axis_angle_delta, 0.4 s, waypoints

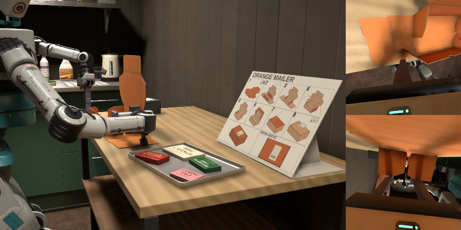R 458 -142 911, 11 99 -4, -99 11 0, 69. L 420 175 876, -11 -33 -94, -7 -94 34, 0. Base. Camera -113 -1413 1169, 53 83 -19, 84 -54 0

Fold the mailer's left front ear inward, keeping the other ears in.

right position: -0.3 0.0 -0.9; rotation: -0.91 -0.07 0.41 0.7; gripper: 7.1
left position: 0.1 -0.2 0.0; gripper: 0.0
base: 0.0 0.0 0.0
